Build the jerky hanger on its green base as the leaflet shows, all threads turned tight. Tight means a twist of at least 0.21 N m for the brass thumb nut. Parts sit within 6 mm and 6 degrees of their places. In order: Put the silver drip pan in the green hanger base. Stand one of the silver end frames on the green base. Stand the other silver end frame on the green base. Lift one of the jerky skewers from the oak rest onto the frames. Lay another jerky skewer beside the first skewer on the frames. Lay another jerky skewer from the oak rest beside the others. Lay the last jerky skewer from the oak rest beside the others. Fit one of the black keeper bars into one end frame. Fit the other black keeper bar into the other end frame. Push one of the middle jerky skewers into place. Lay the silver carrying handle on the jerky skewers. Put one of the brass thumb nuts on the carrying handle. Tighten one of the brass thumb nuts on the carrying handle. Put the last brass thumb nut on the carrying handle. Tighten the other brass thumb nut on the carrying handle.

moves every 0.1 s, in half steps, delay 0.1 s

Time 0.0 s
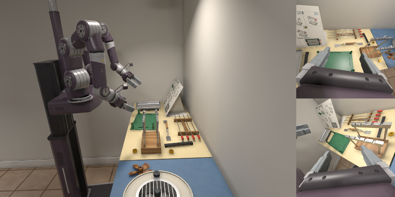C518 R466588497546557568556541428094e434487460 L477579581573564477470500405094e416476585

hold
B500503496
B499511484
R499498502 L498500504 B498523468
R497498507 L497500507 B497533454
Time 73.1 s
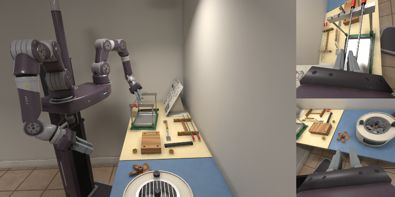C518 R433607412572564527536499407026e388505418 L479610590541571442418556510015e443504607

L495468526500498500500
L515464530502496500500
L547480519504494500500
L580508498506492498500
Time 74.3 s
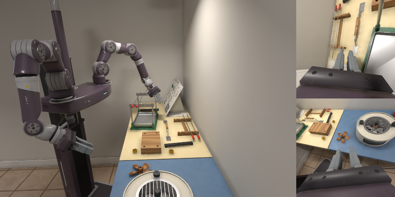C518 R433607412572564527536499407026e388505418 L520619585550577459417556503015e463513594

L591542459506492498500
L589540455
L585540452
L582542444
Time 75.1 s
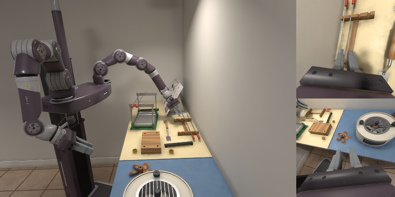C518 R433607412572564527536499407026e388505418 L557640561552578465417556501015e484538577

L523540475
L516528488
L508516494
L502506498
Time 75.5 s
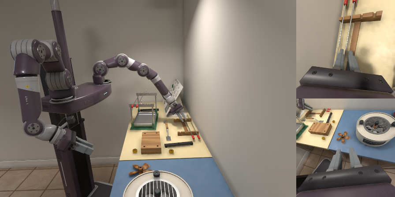C518 R433607412572564527536499407026e388505418 L561647556552578465417556501015e486549573

hold
hold
hold
hold
L506510494
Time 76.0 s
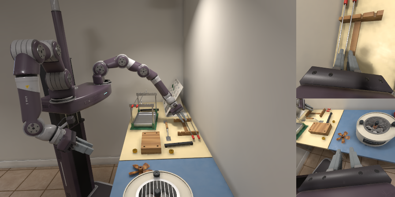C518 R433607412572564527536499407026e388505418 L562648556552578465417556501015e486550572

L512522488502500500500
L514528484
L516526486
L514522490500500500500
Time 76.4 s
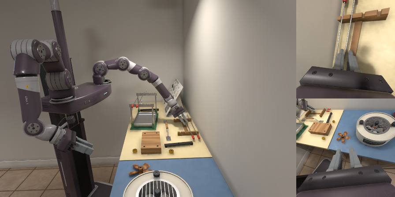C518 R433607412572564527536499407026e388505418 L564653553552578466417556501015e487555571

L510514494
L504506498
L500502500
hold
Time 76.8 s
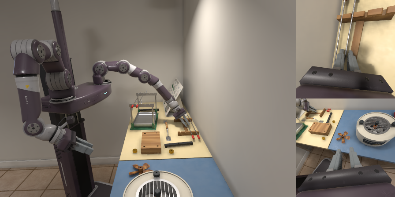C518 R433607412572564527536499407026e388505418 L566655552552578466417556501014e488560570

hold
L498502500500500500485
hold
hold
hold
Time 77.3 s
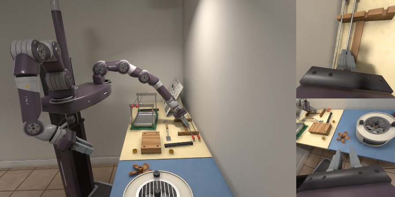C518 R433607412572564527536499407026e388505418 L567655552552578466417556501004e488561569

hold
hold
L496484500
L498462500
L504432504
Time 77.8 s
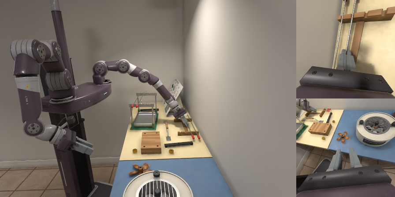C518 R433607412572564527536499407026e388505418 L566654552552578466417556501004e488560569

L506414508
L512398512
L516394514500502502500
L518390515
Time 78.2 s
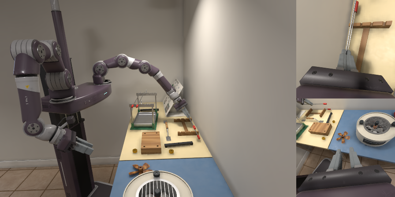C518 R433607412572564527536499407026e388505418 L569635554553578466417556501004e489544570

L519392517498502500500
L519390521498504500500
L515392524
L511392526500502500500
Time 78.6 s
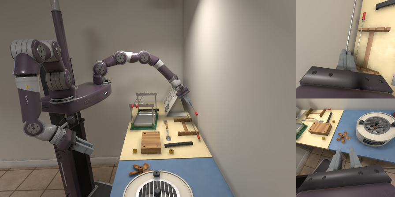C518 R433607412572564527536499407026e388505418 L573612557551578464417556503004e489527573

L505392530500502500500
L495394534
L483398539500502500500
L463408545
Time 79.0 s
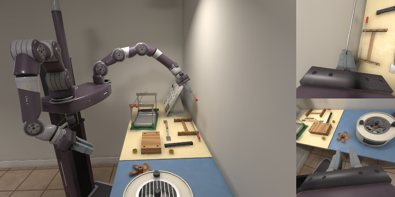C518 R433607412572564527536499407026e388505418 L574590564551578464417556504004e485512575

L441424550498504502500
L421448550498504502500
L407470549
L399488543500502502500
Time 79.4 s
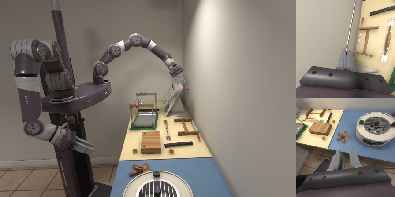C518 R433607412572564527536499407026e388505418 L560577574551578463418557505004e476497580

L397502537500504502500
L395512533
L395518529498504502500
L393522525
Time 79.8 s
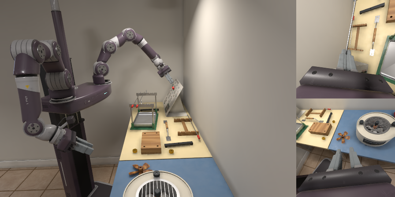C518 R433607412572564527536499407026e388505418 L539578582550578462418557507004e463487584

L393526521
L395530519500502502500e463488519
L396534517e467494523
L398540515500502500500e471502525
